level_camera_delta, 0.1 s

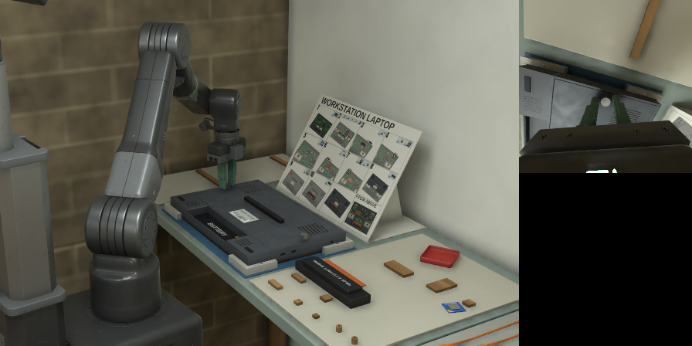R -83 772 2045, 0 100 0, 62 0 78, 26. Base. Camera 827, 0 34 94, 100 -1 0

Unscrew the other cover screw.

R500500500500558500500 B500500500
